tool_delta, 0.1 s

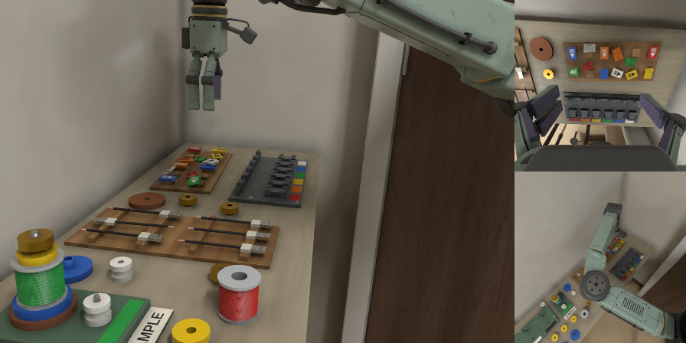R -84 133 816, 1 100 0, 11 0 99, 120. Base. Camera 276, 1 30 95, 100 -4 0

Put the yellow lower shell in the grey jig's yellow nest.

R512519507500501499500 B500500500
